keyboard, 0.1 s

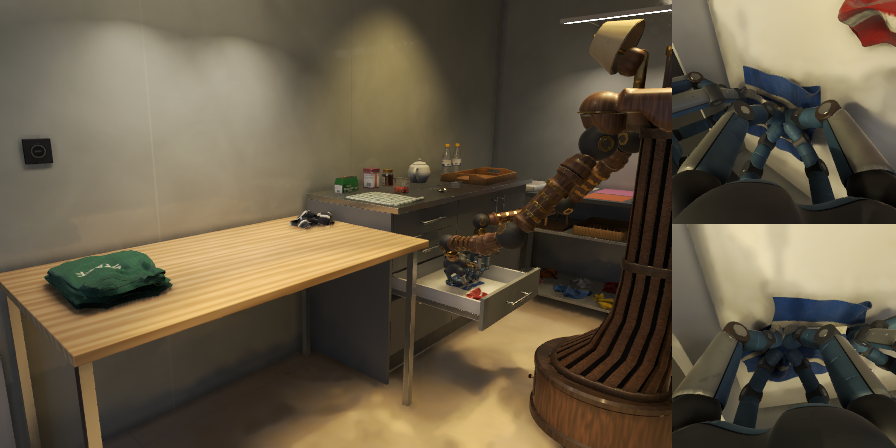R 715 806 2347, -10 99 -9, -100 -10 -1, 10, tips 0 -16 173, 12 -1 171, 1 14 172, -11 -1 171. L 640 805 2268, 41 80 44, 11 43 -90, 6, tips 0 13 173, 11 1 171, -1 -12 172, -9 3 171. Base. Camera 1319, 0 22 98, 100 0 0

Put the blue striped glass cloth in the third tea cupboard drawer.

R> d3 f3 s1 i2 l2 x10 L> d2 f3 s2 i2 l2 x6
